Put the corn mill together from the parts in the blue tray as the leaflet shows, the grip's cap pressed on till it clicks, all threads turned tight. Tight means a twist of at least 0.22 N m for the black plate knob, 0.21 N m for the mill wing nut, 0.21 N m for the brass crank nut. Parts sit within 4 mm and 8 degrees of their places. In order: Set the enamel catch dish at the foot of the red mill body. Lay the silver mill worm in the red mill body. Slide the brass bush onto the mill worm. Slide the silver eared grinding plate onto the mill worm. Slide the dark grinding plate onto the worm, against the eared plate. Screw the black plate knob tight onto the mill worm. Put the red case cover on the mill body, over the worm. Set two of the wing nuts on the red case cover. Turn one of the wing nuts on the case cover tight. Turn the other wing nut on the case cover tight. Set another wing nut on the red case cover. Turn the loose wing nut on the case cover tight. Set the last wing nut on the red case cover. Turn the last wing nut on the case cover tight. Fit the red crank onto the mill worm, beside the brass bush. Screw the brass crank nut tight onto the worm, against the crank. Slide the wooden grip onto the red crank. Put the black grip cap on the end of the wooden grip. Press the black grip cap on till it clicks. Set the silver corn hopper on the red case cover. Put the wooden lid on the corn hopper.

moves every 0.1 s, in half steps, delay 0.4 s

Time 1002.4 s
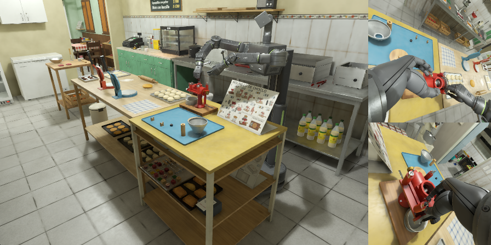C525 R529635741501600500467500406007t506525604i513552605m505537563r492534555l482533550e572570825 L548604695460530586565443550042t513488604i520433606m506433605r492467556l482467550e643574628

R501496504500462500500i502484495
R501496504498458501500t506513496i501489496m500500497l501500498
R501496502498456501500t505507498i500494498m500500497r500500498l500500498
R501496502498456501500t505504499i500497499r500500498e489520474
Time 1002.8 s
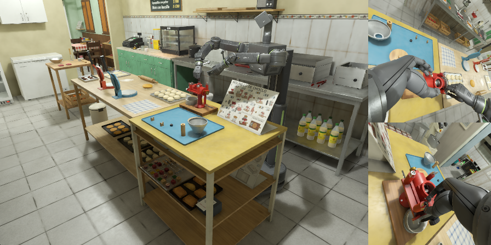C525 R529635741501600500476500403006t507526604i513553605m505537562r492534555l482533550e571573825 L548604696460530586565443550042t513488604i520433606m506433605r492467556l482467550e643574628

R501490502500456500500t504502500i500499500m500500497r500500498l500500498
R501472502501462502500t504501500i499500500r500501498l500501499
R501446502501472502500t503501500m500500499r500501499
R503414501500484500500t501500501i500500499m500500502r500501501l500501501
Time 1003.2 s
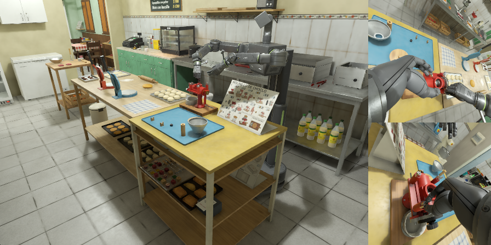C525 R529635741501600500499500400000t509530603i514548604m505537558r492534552l483533547e570578823 L548604695460530586565443550042t513488604i520433606m506433605r492467556l482467550e644574628

R505394503500492500500t500496501i499504501m500500504r500500504l500499503e503456489
R505392503l500499502
R504406501r500500502
R503430501m500500502r500500502l500500501
